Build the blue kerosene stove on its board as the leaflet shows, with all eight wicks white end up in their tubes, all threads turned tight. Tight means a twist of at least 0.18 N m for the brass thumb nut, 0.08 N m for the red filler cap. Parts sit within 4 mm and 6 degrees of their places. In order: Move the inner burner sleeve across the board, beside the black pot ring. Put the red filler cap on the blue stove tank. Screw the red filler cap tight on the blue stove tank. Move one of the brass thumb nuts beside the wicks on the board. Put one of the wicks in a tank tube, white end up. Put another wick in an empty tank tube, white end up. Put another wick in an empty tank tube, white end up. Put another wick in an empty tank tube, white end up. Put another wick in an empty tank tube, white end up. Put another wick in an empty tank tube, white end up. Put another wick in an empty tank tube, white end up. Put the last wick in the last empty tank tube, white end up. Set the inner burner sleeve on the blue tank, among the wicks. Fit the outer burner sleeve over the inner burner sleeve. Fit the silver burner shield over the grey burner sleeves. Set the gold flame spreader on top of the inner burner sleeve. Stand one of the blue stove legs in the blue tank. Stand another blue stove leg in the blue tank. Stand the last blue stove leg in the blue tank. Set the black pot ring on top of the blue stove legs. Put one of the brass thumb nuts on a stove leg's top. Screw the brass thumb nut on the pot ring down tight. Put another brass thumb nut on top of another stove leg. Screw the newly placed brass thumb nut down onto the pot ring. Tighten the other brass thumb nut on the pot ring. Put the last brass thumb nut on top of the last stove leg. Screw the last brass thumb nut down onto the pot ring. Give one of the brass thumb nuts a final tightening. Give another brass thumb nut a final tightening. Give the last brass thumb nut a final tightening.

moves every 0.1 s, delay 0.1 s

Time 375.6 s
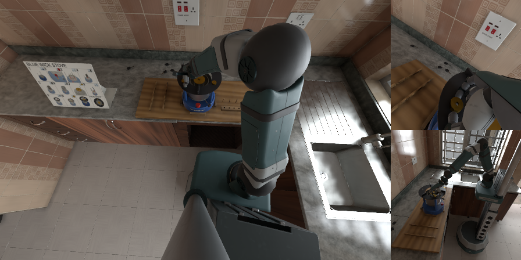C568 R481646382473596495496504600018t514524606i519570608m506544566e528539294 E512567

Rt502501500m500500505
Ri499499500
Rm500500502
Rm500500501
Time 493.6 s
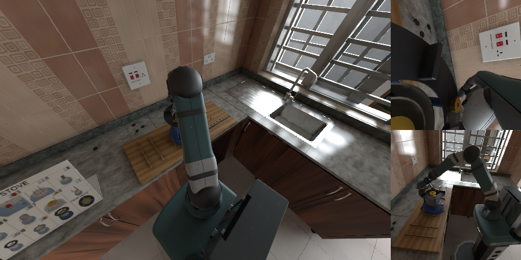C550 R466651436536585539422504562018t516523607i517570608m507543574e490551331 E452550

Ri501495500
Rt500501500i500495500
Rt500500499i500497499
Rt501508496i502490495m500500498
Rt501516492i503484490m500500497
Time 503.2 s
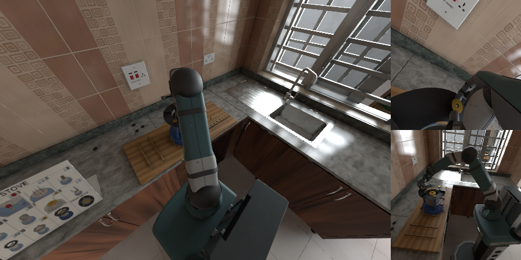C550 R463652434500600496478504597010t514530607i518564608m506545563e491554335 E452550

hold
R505502500
R506502500498502500500
hold
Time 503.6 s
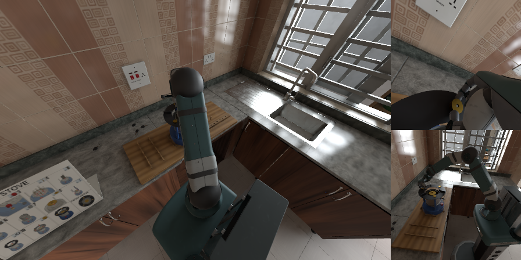C550 R463652434495600496484503599010t513530607i518564608m506545563e491553335 E452550

hold
Rt506511495i502489496
Rt500501500i500499500
Rt500498500i500502500
Rt499496500i499504500
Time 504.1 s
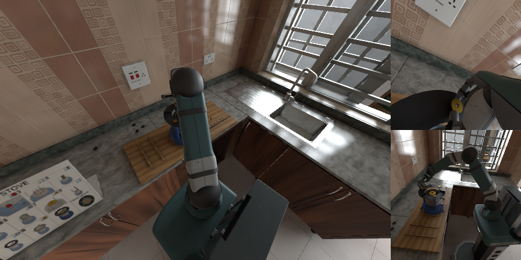C550 R464652434495600495485504599010t513529608i518564608m506545563e492553335 E452550

Rt500492499i499508499m500499503
R501500500t502494499i499508499m500500506
Rt503497499i499505499m500498507
Rt503500500i500501500m500500506
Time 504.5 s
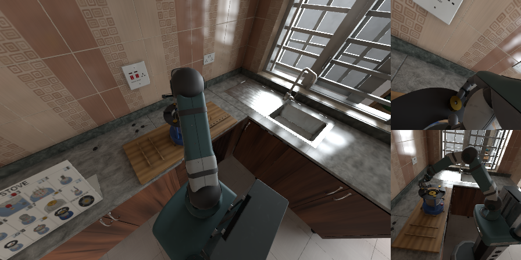C550 R465652434495600494486505599021t514522607i517572607m507544567e492554335 E452550

R500500500i500499500m500500505
Rm500501504
Ri500499500
hold
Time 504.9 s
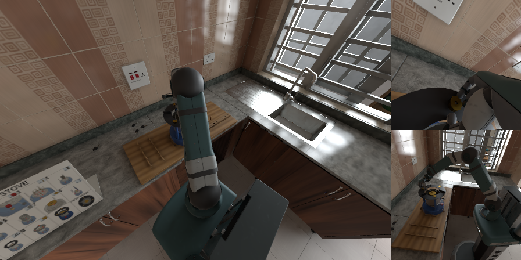C550 R465652434495600494486505599021t516522607i517572607m506544574e492554335 E452550

hold
R502492499501499499500
R507486497501498498500
R514485493502496496500
R520488490502494495500
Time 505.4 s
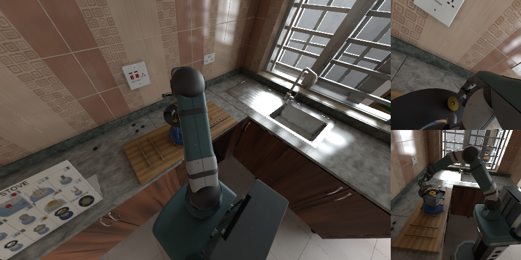C550 R466649434496600495484504599020t516522607i517572607m506544574e493552333 E452550

R524492489503494494500
R525495488503493493500
R525496488502493493500
R525496488502494493500
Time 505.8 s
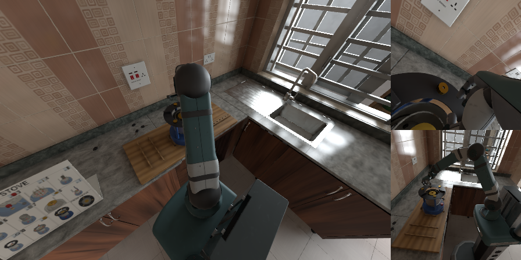C550 R476645428507600500475502597020t516522607i517572607m506544574e497546326 E452550

R525496489502494493500
R525496489502493493500
R525496489502494492500
R524496489502494493500
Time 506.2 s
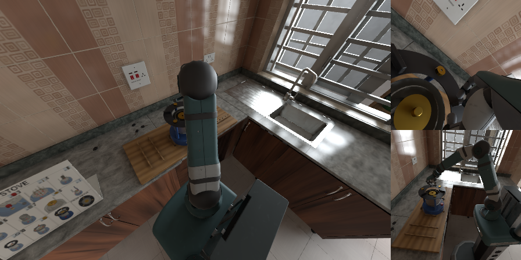C550 R486644424516599504467502594020t516522607i517572607m506544574e499544322 E452550

R524497488502494493500
R524498489502494492500
R524500489502495492500
R523503490502495493500
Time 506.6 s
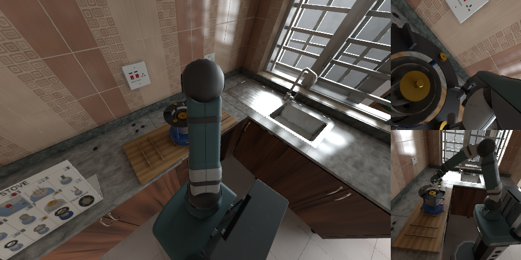C550 R496642420526596509459503591020t516522607i517572607m506544574e502541317 E452550

R517508493501497495500
R511512496500498497500
R505510498
hold
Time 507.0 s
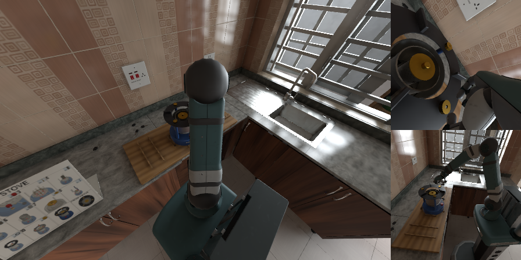C550 R503645416532594512455504589020t516522607i517572607m506544574e503540316 E452550

hold
hold
R500505502
R500511503t501502499i501498500m500500499
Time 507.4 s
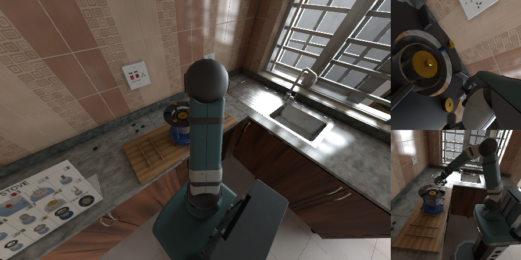C550 R503646416533594512455505589020t516522607i517572607m506544574e504541316 E452550

R501513502t501500499i500500501m500499500
R501512500t500502499i500498499
Rt500500501i499500500m500500501
R500502500t500500501
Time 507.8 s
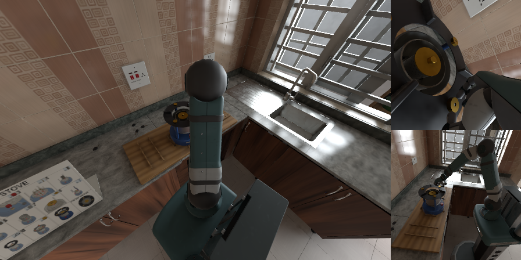C550 R504651417533594512455505589019t517523606i517571608m506543574e504542319 E452550

hold
hold
Rt501505499i501495500
hold
hold
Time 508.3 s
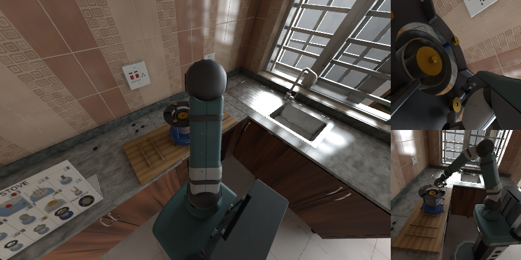C550 R504652417533594512455505589018t517524607i517570608m506544574e504542320 E452550

Rt500501500i500495500
Rt499497500i500495500
Rt500500499i500498499
Rt501508497i502493496m500500497
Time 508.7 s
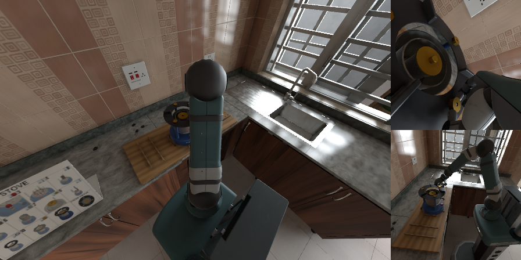C550 R503652417533594512455505589013t517527606i517564608m507544574e503542320 E452550

R500500499t502515494i503487492
R500500499500501501500t502517493i503484491m500500497
R499500499499504503500t502517493i503482491m500500497
R499500500498507505500t502519492i503481490m500500497
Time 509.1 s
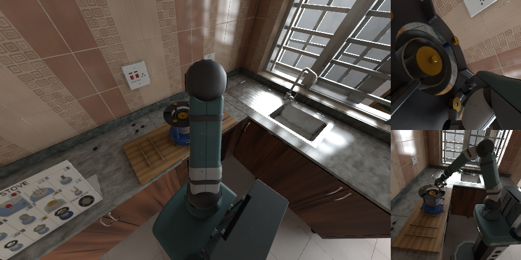C550 R503652417532594511456504590010t517529606i518563607m507544571e503542320 E452550

R500500500497511508500m500500497
R500501499496514510500m500500497
R499501499496515510500t504519490m500500497
R499501499497515510500
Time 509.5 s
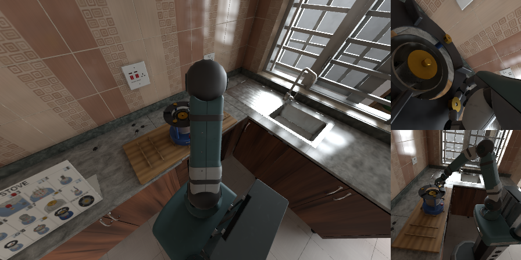C550 R503652416522598502471504596009t514529607i521563608m507544568e504543320 E452550

R499501499498515510500m500500497
R499500499498516510500
R499500499498516510500
R499500499499516510500t508518490m500501498
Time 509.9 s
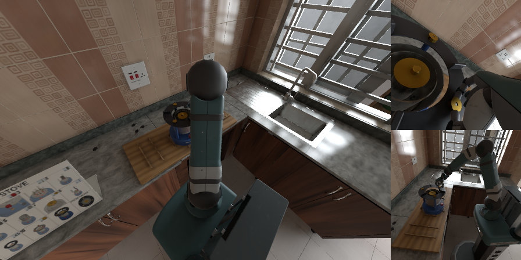C550 R502652416508600496489504599008t512530606i521562607m507544565e504543321 E452550

R499500499500516510500
R500500499501515510500
R500500499501515510500t512517490
R500500499501515510500
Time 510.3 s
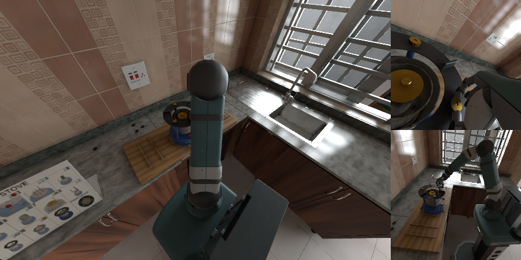C550 R501652416491600497514505599006t509532605i521562607m507545563e504543320 E452550

R500500499502513508500
R501500500502510506500
R502500500501506504500
hold
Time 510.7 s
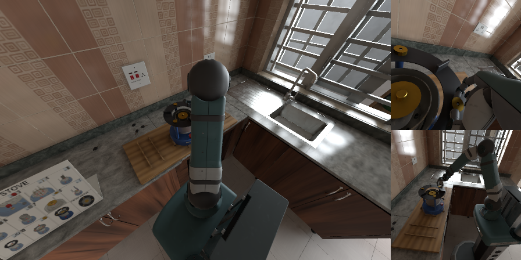C550 R501652416480598501528504596007t514532606i521563607m507545563e505542320 E452550

hold
Rt507513493i500485492
Rt502505498i499495498
R502499501t500499500i500501500
Rt499496501i499503500
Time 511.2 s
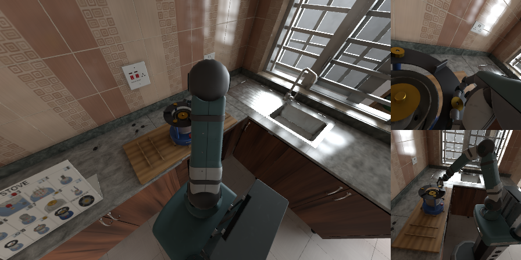C550 R501652416479598502530505595008t514531607i521564608m507545563e505542320 E452550

Rt500495501i500504500
Rt501491501i499508500m500499505
Rt503491501i497506500m500499506
Rt503496499m500500507
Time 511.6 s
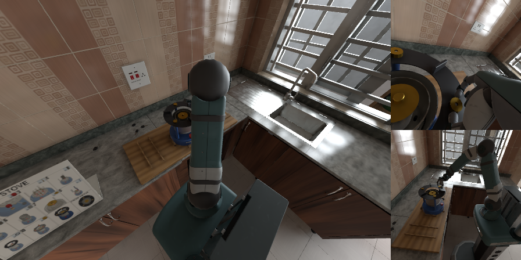C550 R502652416479598502531505595018t514524608i521570608m507544565e505542320 E452550

Ri497501500m500500506
Ri498500500m500500505
Rm500499504
hold
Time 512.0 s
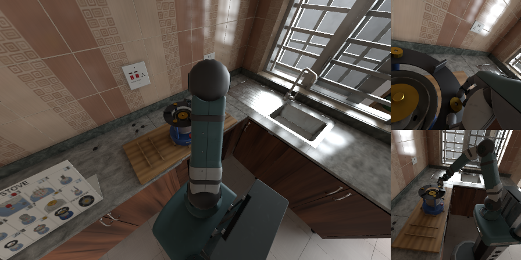C550 R502652416479598502531505595021t516522607i517572608m507544573e505542320 E452550

Rt500501500
hold
R499500500500498498500t500503499i500497499m500500499
R499500500499494496500t501500500i499499500m500501500
R499500500499491494500t500502499i500497499
R500500500498488492500t500500501i500501500
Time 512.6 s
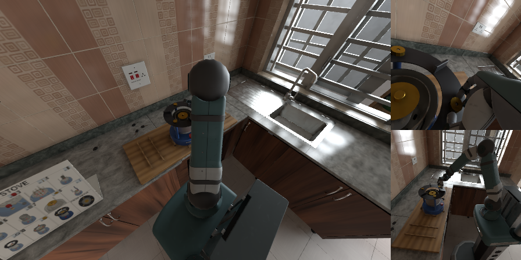C550 R502652416482598501527505596018t517523606i517570607m507543574e505542320 E452550

R500500500498486491500
R499499501499485490500t500499500
R499499501500485490500
R499499500500485490500
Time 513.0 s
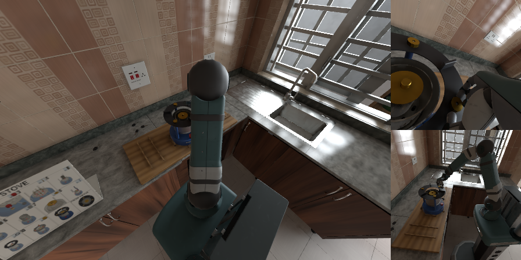C550 R502652416495600496509504600019t517523607i517571607m507544574e505543320 E452550

R499500500500484490500
R499500500501484490500
R499500500502485490500
R499499500502485490500
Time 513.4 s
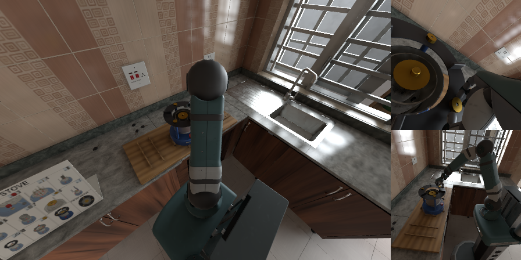C550 R503652416511599497486504599019t517523606i517571607m507544574e504543321 E452550

R499500500503485490500
R499500500504485490500
R499500500505485490500
R499500500505486490500
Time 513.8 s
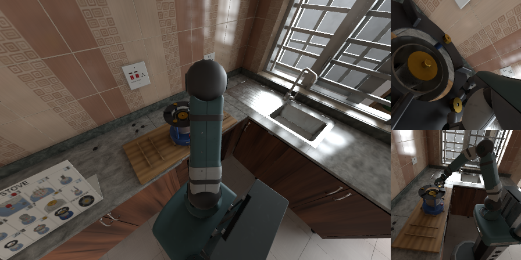C550 R503652416525597505465504594019t517523606i517571607m507544574e504543320 E452550

R500501500505487490500
R500500500505488491500
R499500499504491493500
R499500500503494495500
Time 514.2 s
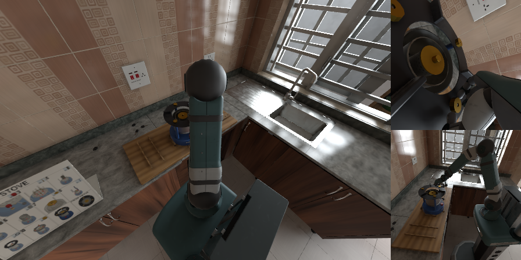C550 R503652417538590519447504585019t517523606i517571607m507544574e503542319 E452550

hold
hold
R500500500500500500500
hold
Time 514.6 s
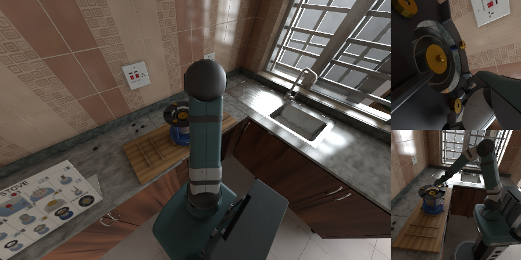C550 R503652417540589523444504583019t517523606i517571607m507544574e503542319 E452550

Rt500504500i500495500
hold
Rt501504500
Rt501503500i501495500
Ri501495500
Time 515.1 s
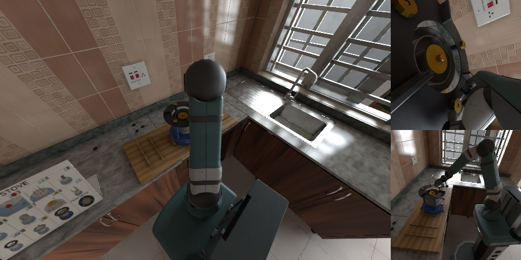C550 R503652417540589523444504583014t517527606i517566607m507544574e503542319 E452550

Rt500497500
Rt500501499i500497499
Rt501510496i502491495m500500497
Rt502518493i503484491
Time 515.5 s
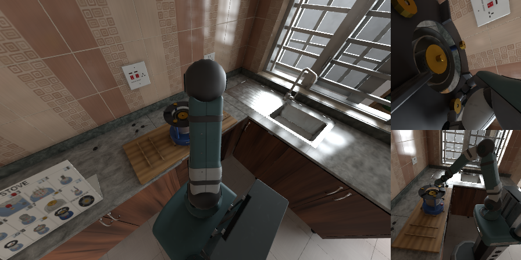C550 R503652417540589523444504583012t517526606i518563608m507544574e503542319 E452550

Rt502519492i504483490m500500497
Rt502520491i503481489m500500497
R500499499498504503500m500500497
R501499500496508506500m500500497
